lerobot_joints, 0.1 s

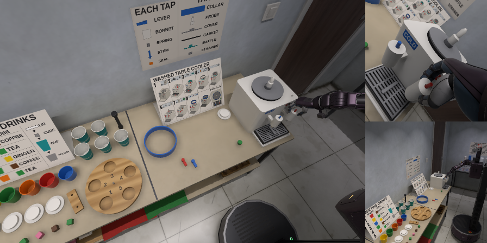R joints 76 66 -104 106 49 -36 45, 493 -248 201, -1 0 -100, 96 29 -1, 27, tips 7 20 104, 22 59 105, 5 61 105, -8 34 48, -18 35 43. Torso joints 782. Base. Camera 232 517 988, 47 -24 -85, -42 -91 2
{"j1.pos": 76.3, "j2.pos": 65.9, "j3.pos": -104.0, "j4.pos": 106.5, "j5.pos": 48.8, "j6.pos": -36.1, "j7.pos": 45.3, "grip.pos": 34, "thumb_x.pos": 6.9, "thumb_y.pos": 20.1, "thumb_z.pos": 103.7, "index_x.pos": 21.6, "index_y.pos": 59.0, "index_z.pos": 105.2, "middle_x.pos": 5.4, "middle_y.pos": 61.0, "middle_z.pos": 105.2, "ring_x.pos": -8.1, "ring_y.pos": 34.3, "ring_z.pos": 48.0, "little_x.pos": -18.1, "little_y.pos": 34.7, "little_z.pos": 43.0, "t1.pos": 782.4, "forward.pos": 0.0, "left.pos": 0.0, "turn_left.pos": 0.0}

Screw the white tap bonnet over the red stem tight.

{"j1.pos": 73.0, "j2.pos": 65.3, "j3.pos": -100.2, "j4.pos": 109.1, "j5.pos": 39.7, "j6.pos": -44.4, "j7.pos": 60.9, "grip.pos": 15, "thumb_x.pos": 19.8, "thumb_y.pos": 41.2, "thumb_z.pos": 97.7, "index_x.pos": 18.5, "index_y.pos": 48.5, "index_z.pos": 102.5, "middle_x.pos": 4.4, "middle_y.pos": 48.1, "middle_z.pos": 101.2, "ring_x.pos": -8.2, "ring_y.pos": 34.8, "ring_z.pos": 47.7, "little_x.pos": -17.9, "little_y.pos": 35.1, "little_z.pos": 42.6, "t1.pos": 782.5, "forward.pos": 0.1, "left.pos": 0.1, "turn_left.pos": 0.0}
